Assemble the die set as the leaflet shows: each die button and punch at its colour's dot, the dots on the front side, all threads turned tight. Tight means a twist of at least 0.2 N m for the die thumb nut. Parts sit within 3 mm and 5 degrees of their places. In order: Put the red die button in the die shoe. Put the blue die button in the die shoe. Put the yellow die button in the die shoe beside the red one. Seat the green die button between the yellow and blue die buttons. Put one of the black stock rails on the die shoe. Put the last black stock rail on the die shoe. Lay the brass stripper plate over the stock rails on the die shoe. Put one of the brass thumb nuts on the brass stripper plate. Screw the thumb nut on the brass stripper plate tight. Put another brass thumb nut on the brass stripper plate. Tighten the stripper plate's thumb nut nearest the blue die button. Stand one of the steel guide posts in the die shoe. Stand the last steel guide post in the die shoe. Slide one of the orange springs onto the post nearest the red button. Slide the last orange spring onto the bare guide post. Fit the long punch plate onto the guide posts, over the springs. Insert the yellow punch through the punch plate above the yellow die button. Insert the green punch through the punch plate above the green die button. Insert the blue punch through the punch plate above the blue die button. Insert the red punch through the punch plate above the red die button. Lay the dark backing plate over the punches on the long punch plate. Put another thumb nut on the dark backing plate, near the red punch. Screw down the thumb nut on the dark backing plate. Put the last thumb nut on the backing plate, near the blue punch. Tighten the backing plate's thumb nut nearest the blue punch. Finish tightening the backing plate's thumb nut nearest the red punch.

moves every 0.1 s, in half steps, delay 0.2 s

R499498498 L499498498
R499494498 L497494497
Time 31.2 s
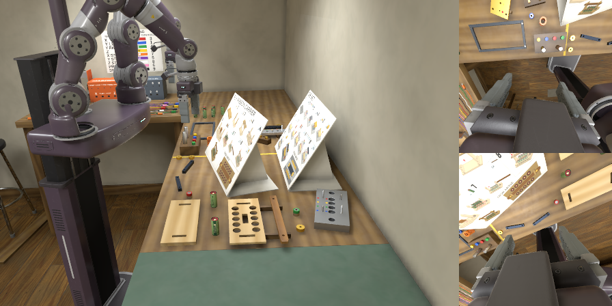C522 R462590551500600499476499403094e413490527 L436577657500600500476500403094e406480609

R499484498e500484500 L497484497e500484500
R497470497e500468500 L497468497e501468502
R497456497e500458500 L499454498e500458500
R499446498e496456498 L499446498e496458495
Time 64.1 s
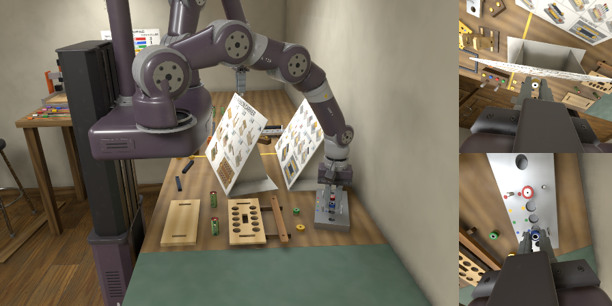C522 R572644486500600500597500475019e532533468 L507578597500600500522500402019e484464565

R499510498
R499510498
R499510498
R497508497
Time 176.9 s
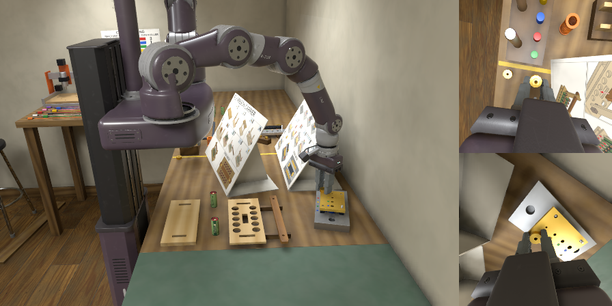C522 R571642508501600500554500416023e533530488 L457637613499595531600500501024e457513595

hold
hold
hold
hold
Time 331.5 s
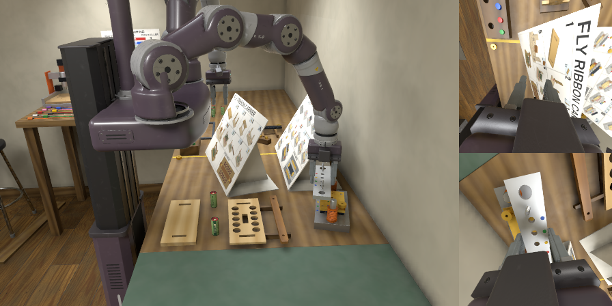C522 R567630498500600500403500524050e528517478 L483595610501600499599499489038e473476587

L436568586
L439574584
L442578581503498500500
L444580577
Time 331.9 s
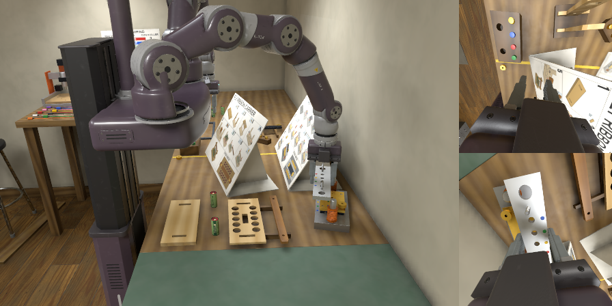C522 R567629498500600501403500524050e528517478 L470610629501600499600499490038e465492602

L446576573504498502500
L453566562503498503500
L463554549
L472538536503498500500
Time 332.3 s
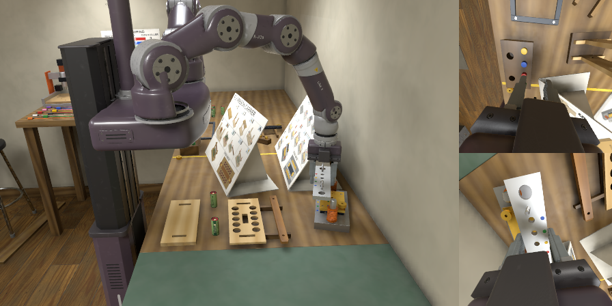C522 R567629498500600500403500524050e528517478 L459626646500600499600500492038e458511611

L481524524
L487514513
L491508508
L495504504
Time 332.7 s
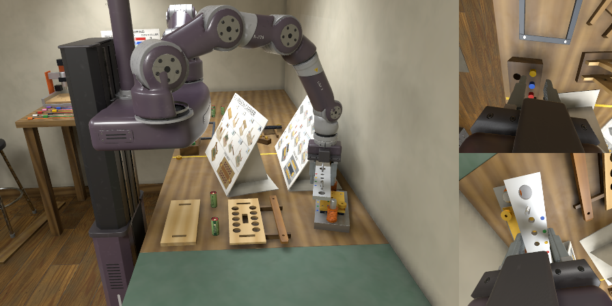C522 R567629498500600501403500524050e528517478 L454634653500600499600500493038e456520613

hold
hold
hold
hold
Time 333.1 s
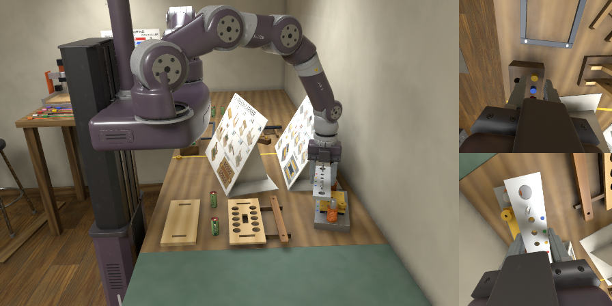C522 R567629498500600500403500524050e528517478 L454635654500600500600500493038e456521614

hold
L498498494
hold
L498496494
L497496497
hold
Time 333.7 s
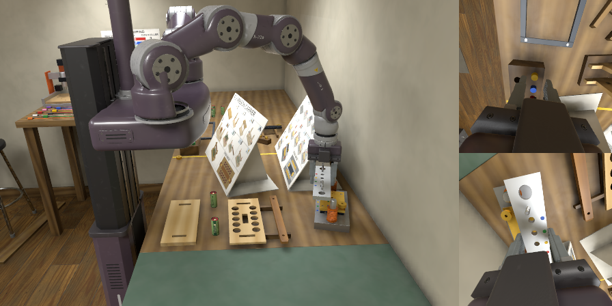C522 R567629498500600500403500524050e528517478 L453635653500600500600500493038e456521613

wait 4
R500496497
R505496496500502500500
R506498495
R509498495
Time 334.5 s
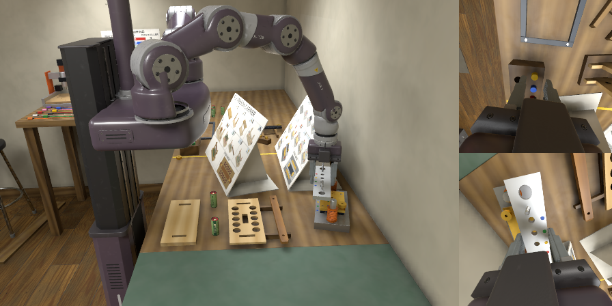C522 R567629498500600500403500524050e529517478 L453635653500600500600500493038e456521613

R509498495
R509496495
R509496495
R509498495
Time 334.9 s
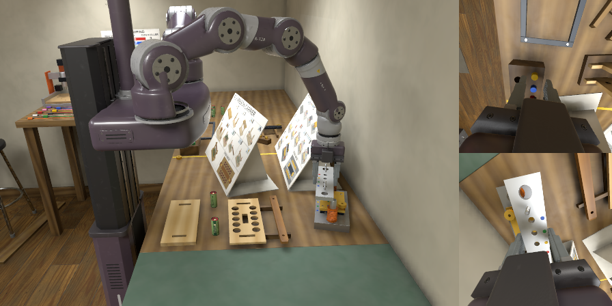C522 R569630497500600500403500525050e529519477 L453635653500600500600500493038e456521613

R509498495
R510498497
R510498497
R507498496
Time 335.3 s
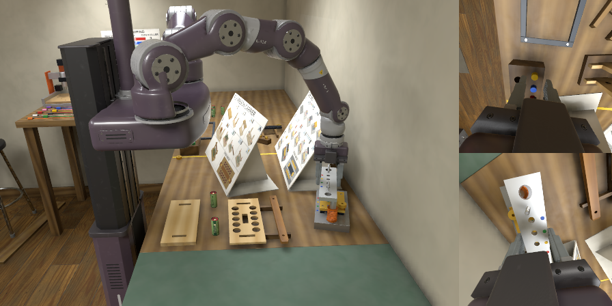C522 R572630497500600500403500525050e530520477 L453635653500600500600500493038e456521613

R507498496
R509498495
R509500495
R505504496
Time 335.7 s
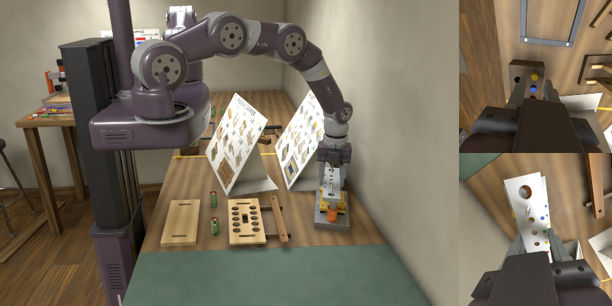C522 R574630496500600500403500525050e531522476 L453635653500600500600500493038e456521613

R500506497
R499506498
R497508500
R496508498
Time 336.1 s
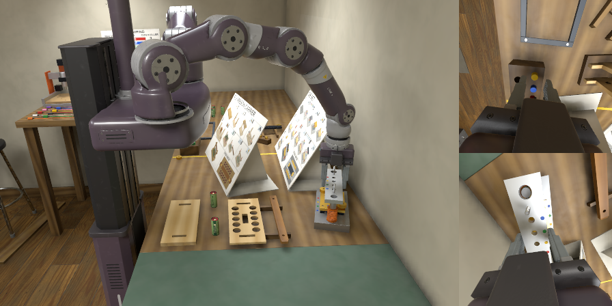C522 R576632496500600500403500525050e531524476 L453635653500600500600500493038e456521613

R497508497
R500508497
R499508498
R497506497
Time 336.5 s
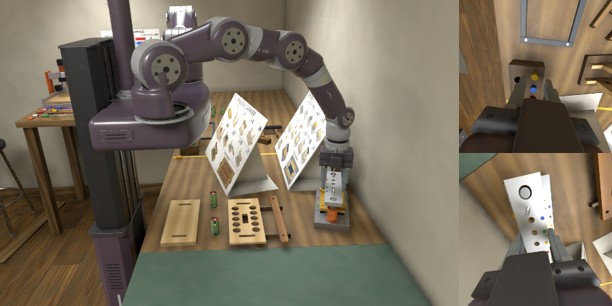C522 R575635496500600500403500525050e532527476 L453635653500600500600500493038e456521613

R499506498
R499508498
R497508497
R497504497
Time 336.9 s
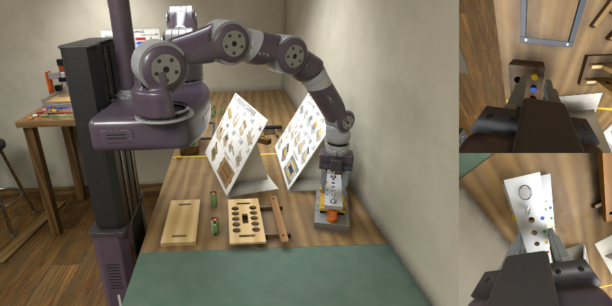C522 R576637496500600500403500525050e532529476 L453635653500600500600500493038e456521613

hold
hold
R497502500500500500510 L499504498500510500494
R499502498500500500505 L497512500500522500500
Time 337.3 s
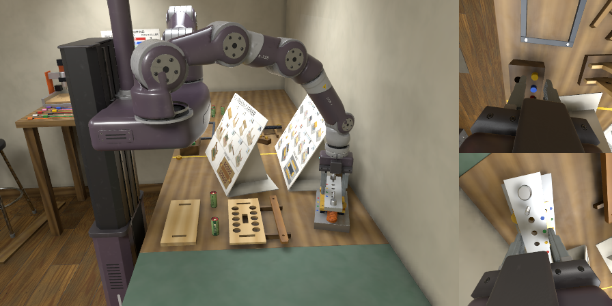C522 R575638496500600500403500525050e532530476 L453635653500600500600500493038e456521613

L497520500500524500500
L497524500500520500500
R496498498 L497518500
L497512497
